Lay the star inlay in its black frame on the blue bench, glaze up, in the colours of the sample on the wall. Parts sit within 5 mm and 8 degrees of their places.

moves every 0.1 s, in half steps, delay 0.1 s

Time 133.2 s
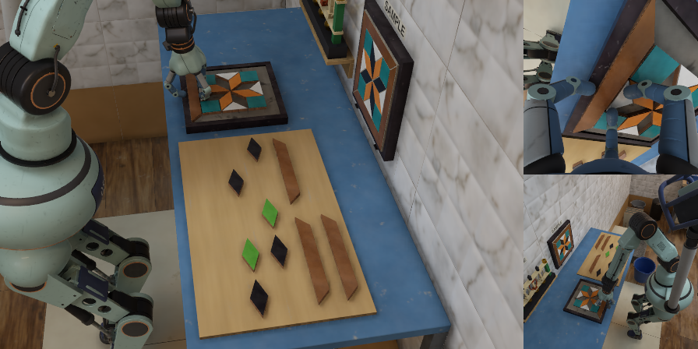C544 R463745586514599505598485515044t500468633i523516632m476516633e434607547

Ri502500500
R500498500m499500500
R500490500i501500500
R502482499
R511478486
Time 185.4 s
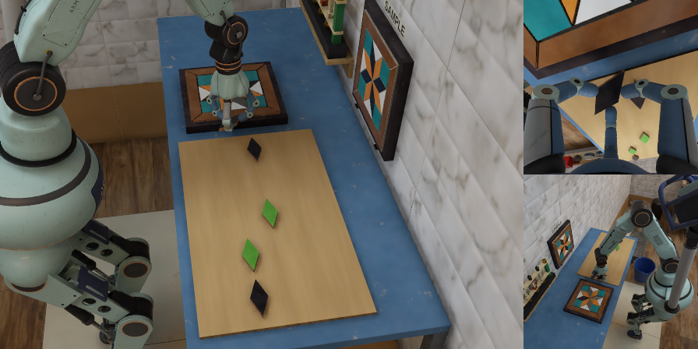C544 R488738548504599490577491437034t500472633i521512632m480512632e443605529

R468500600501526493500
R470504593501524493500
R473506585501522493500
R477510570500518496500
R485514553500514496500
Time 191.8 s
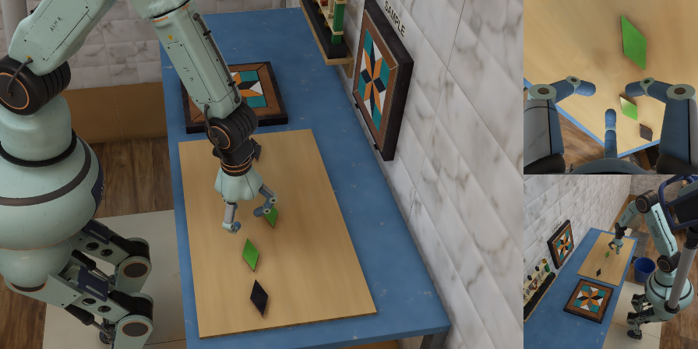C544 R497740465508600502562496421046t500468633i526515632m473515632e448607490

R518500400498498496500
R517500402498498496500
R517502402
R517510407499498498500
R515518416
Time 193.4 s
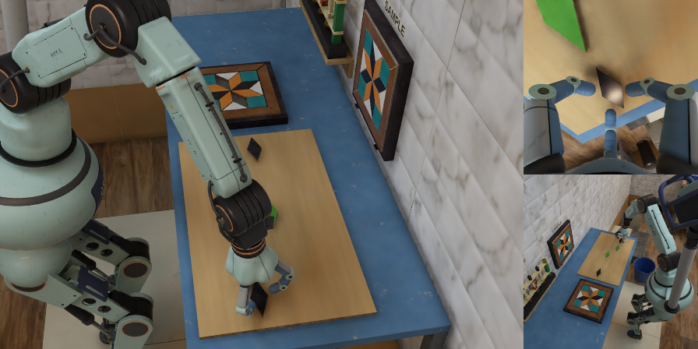C544 R504745423511599501564494423046t500468633i526515632m473515632e453623465

R501520502
R501508502
hold
hold
Rt500505500i495497500m505497500
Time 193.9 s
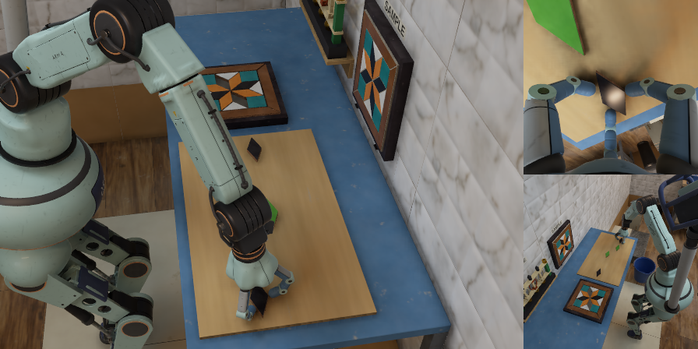C544 R504749423511599501564494423046t500468633i526515632m473515632e455625464

Rt500511500i490494500m510494500
Rm510494500
Rt500506500i498499500m505497500
Rt500501498i497498497m503500497
Rt500502496i494496495m506499495
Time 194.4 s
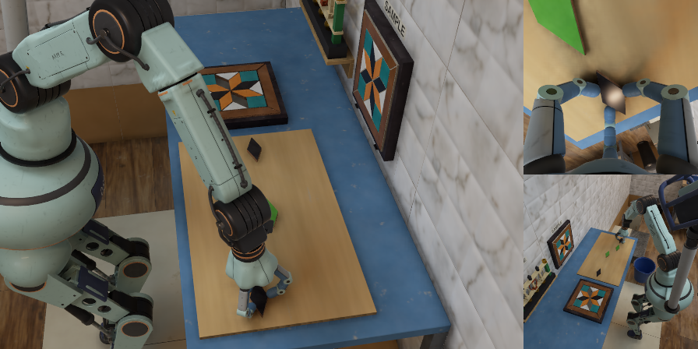C544 R504749423511599501564494423035t500475634i523514634m478511634e454625465

Ri492495495m506499495
R500500500t500503498
Ri494497497m506500497
hold
Rt500502499i494497498m505501498
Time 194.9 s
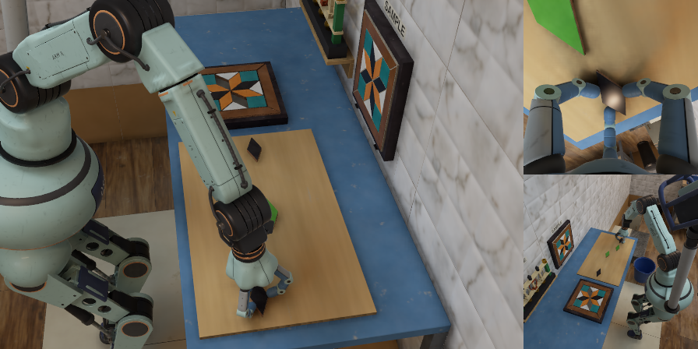C544 R504749423511599501564494423035t500475632i523513632m478511632e455625465

R500500500t500501499i495498498m504501498
R500492500
R499482503
R499474518500498500500i494497497m503501499
R498470540498496501500t500501500
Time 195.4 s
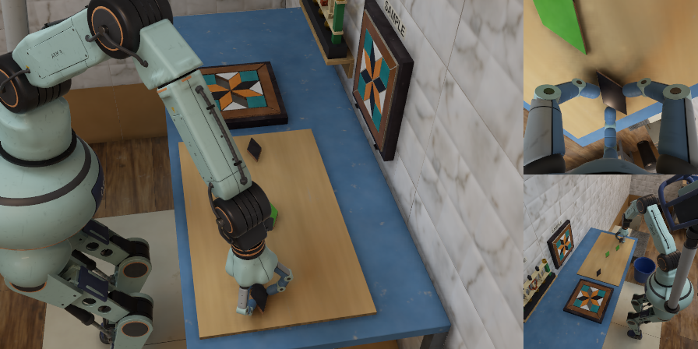C544 R504747424511599501564494423035t500475632i524513633m479512632e454623465

R495468566499494503500
R492470585499494503500
R493476595499494503500
R492482603499492503500
R492492604500492504500m503501499
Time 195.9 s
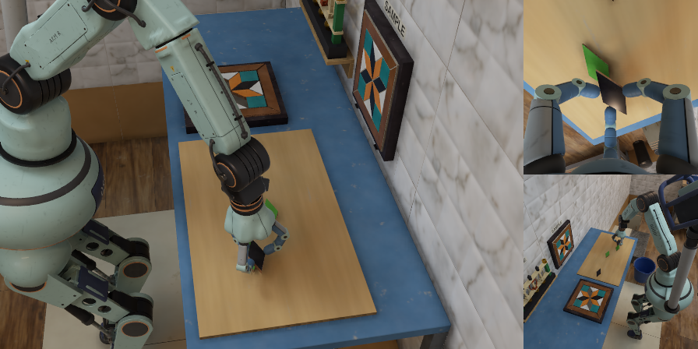C544 R503739444509600500568494427035t500475632i523513632m479512632e451613477

R492498604500492504500
R492500603502492504500
R492498603501492502500
R492500603499492503500
R492500604500492504500i493497496
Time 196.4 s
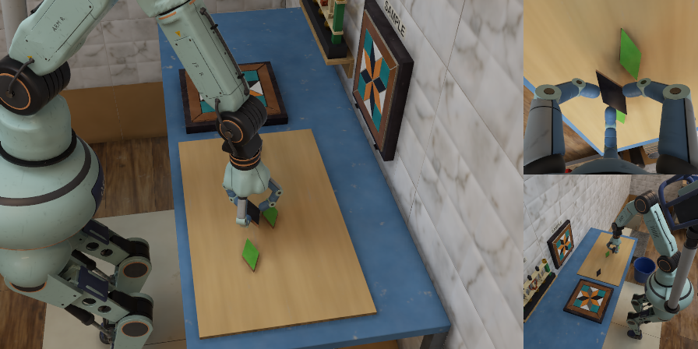C544 R500739473506600500574495432035t500475632i523513632m479512632e449607492

R492500603502494504500
R492498603501494502500
R492500603499492503500
R492500604500492504500
R492500604502492504500
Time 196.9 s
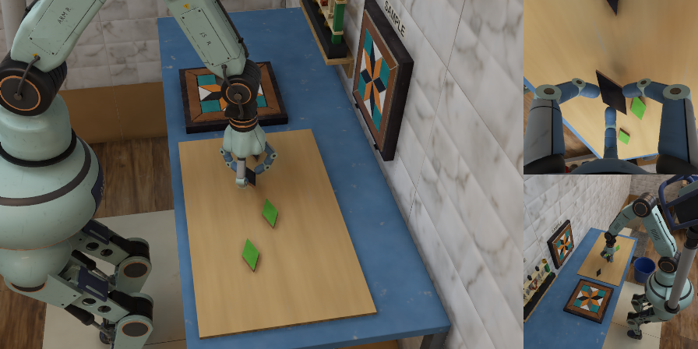C544 R498739501503600499578497438035t500475632i523513632m478512632e448605505

R492498604502492504500i493496496m504500499
R492500603502492504500t500502499i492496496m505500499
R492500603501492502500i493496496m504500499
R492500604501492502500m505500498
R492500603500492504500
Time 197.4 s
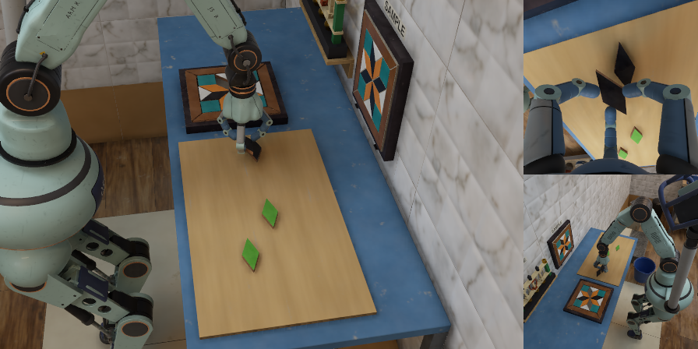C544 R496739529501600499582498443035t500475632i523513632m478512632e447605517

R492500603500492504500m504500498
R492500604502492504500m505500498
R492500604502492504500
R493502600502494504500m504500498
R493502595501494502500m505500498
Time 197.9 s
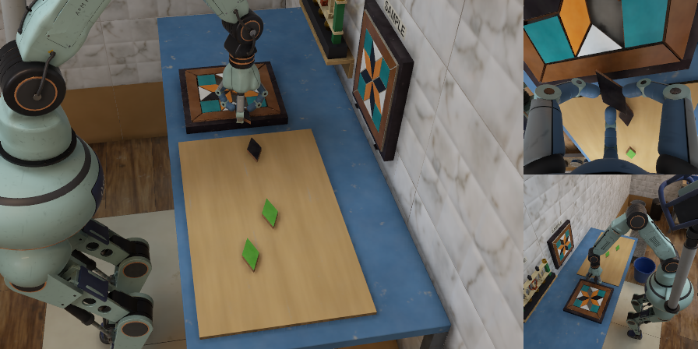C544 R494739557497600498586501450035t500475632i523513632m479512632e448609530

R492504589501494502500i493497497m504501499
R494510573501494502500t500501499i494497497m503501499
R496516554501496502500
R498514534
R499510518503498501500i493497497
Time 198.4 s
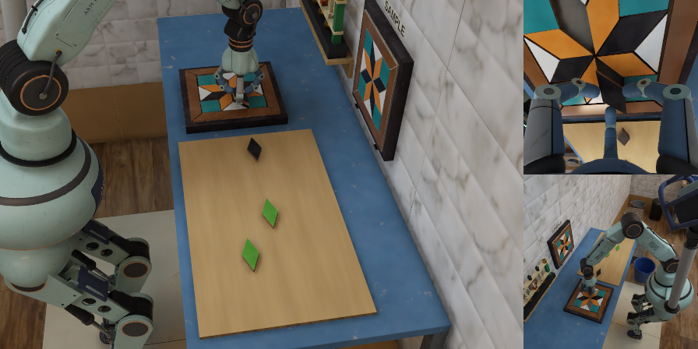C544 R493741577496600498588503453035t500475632i523513632m478512632e449615541

R499506507
hold
hold
hold
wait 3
R501502502494504511500
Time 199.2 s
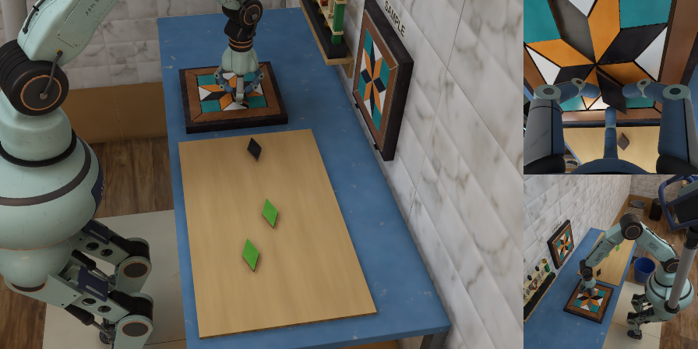C544 R492742579495600499589503454035t500474632i523513632m478513632e449616543

R501502502489506520500
R501506502494504516500t500501500
R500508500
R500506500
R501502502499500498500
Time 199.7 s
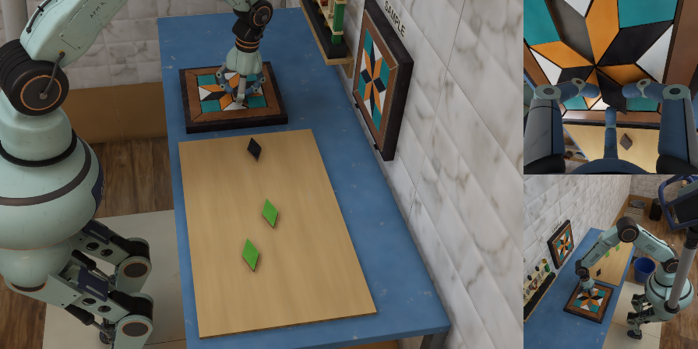C544 R492743579485599495587510451036t500474632i523513632m478513632e453620545

R501504502503500492500
R498506501506498484500
R497506499506498480500
R497506499506500480500
R497502499505500487500
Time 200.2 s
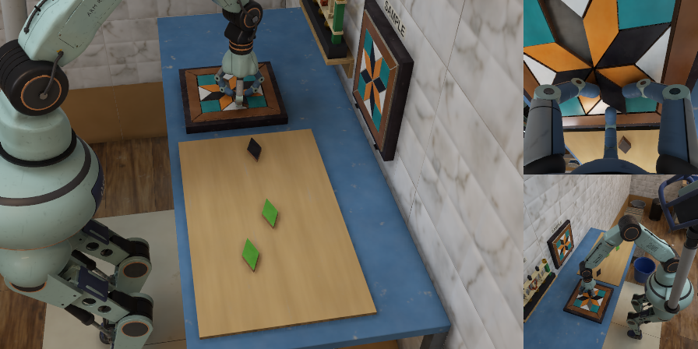C544 R492745579497600498588501452036t500474632i523513632m478513632e450618544

hold
R500500500
hold
Ri496497498m503500499
Rt500501500i498499499m501500500
Rt500499500i501501500m499501500
Rt500496500i503502500m497502500
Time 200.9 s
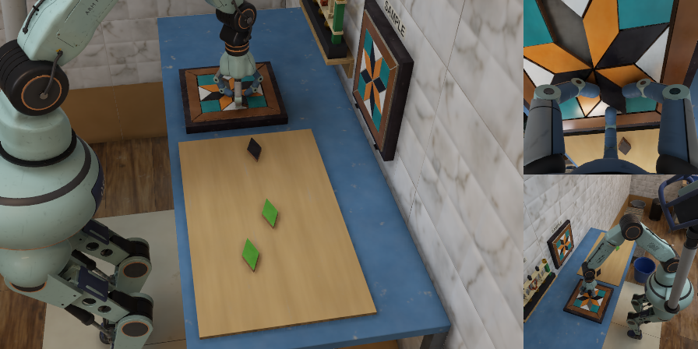C544 R492745579501600500588499452036t500474632i523513632m478513632e449616544

Rt500495500i504502500m496502500
Rm496502500
hold
hold
hold
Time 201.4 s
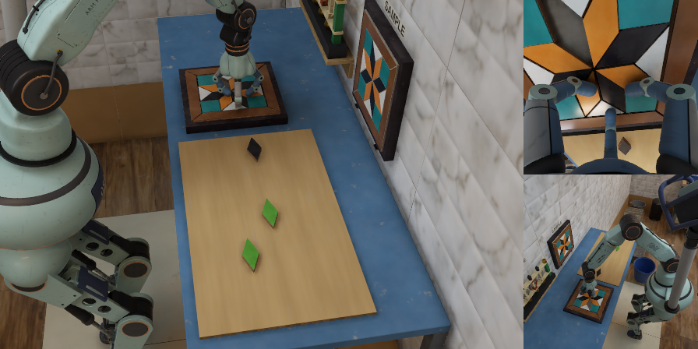C544 R492745579501600500588499452045t500469632i526515632m474515633e449616543

hold
R500498500
R500490500
R501482497
R503478483500504500500
R506480464499508498500
R512486444501514497500
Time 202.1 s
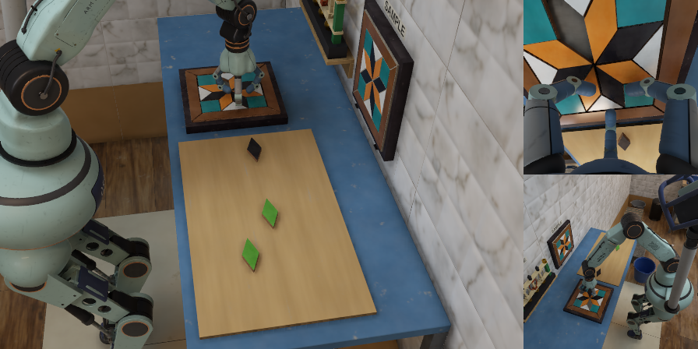C544 R492742578501600500587499451045t500469632i526515632m473515633e448614542

R514496425502518495500
R518500415502520495500
R519500412502520495500
R519500412502520495500
R518502413500520496500
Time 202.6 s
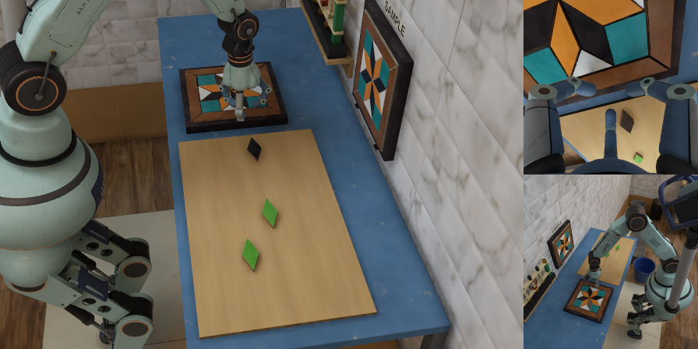C544 R497740558506600501578496438045t500469632i526515632m473515633e447609531

R518508415500520496500
R516518425502518495500
R513520437500514496500
R509518452500510496500
R506514471501508497500
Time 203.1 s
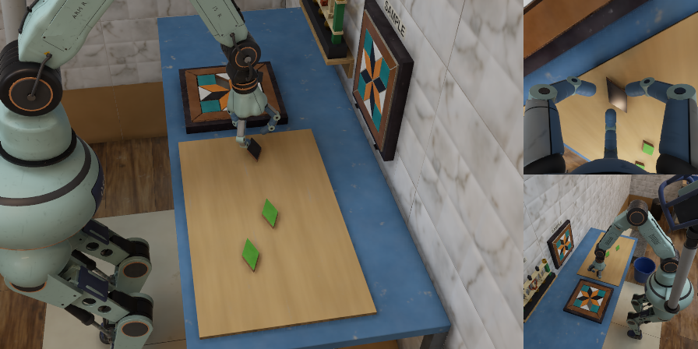C544 R501743537510599502567495426045t500469632i526515632m473515633e450608522

R503510483
R501506493
hold
hold
hold
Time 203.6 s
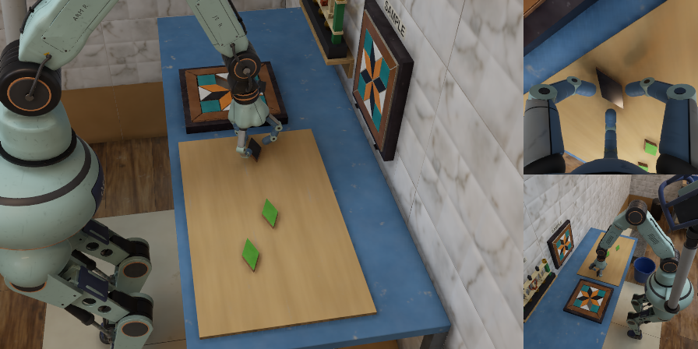C544 R502746532511599502564494423045t500469632i526515632m473515633e452609520

hold
R498514501
R498526501
R500520500
hold
R500500500
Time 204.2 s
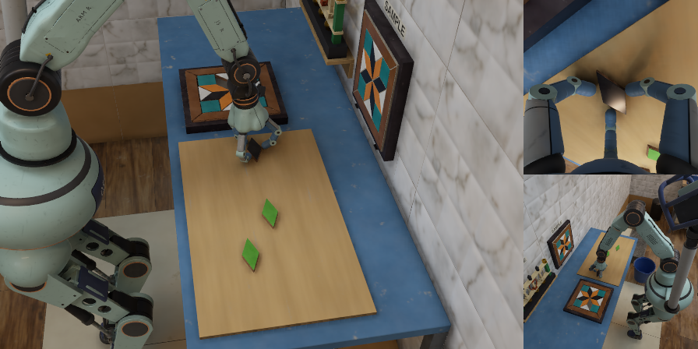C544 R502749532511599502564494423045t500469632i526515632m473515633e454612521

hold
Rt500504500i495497500m505497500
Rt500510500i490494500m510494500
Ri490494500m510494500
Rt500506500i495497500m505497500
